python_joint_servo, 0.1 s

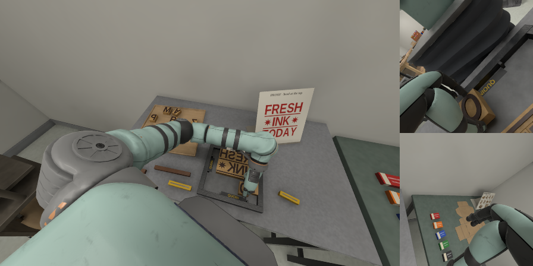R joints 154 79 -109 95 -128 131 -154, 399 -305 1459, 0 0 -100, 77 -64 0, 81, tips 13 -10 103, 18 89 104, 3 90 105. L joints 52 21 -62 92 128 -113 -50, 293 -1 921, -1 0 -100, 95 32 0, 30, tips 13 -10 105, 13 -67 105, 6 -38 53. Torso joints 349. Base. Head 35 50. Camera 73 43 1473, 49 37 -78, 58 -81 -2
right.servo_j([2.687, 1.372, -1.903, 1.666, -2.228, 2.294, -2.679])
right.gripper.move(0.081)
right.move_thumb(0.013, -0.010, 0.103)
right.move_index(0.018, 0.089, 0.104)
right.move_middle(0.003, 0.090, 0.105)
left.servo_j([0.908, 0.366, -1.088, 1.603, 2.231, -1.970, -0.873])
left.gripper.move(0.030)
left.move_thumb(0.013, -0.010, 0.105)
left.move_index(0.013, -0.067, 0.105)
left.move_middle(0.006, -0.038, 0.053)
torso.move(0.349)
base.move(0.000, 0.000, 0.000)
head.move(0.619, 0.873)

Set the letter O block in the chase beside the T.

left.servo_j([0.887, 0.353, -1.091, 1.575, 2.201, -1.964, -0.903])
left.gripper.move(0.015)
left.move_thumb(0.014, -0.028, 0.102)
left.move_index(0.014, -0.049, 0.102)
head.move(0.618, 0.872)
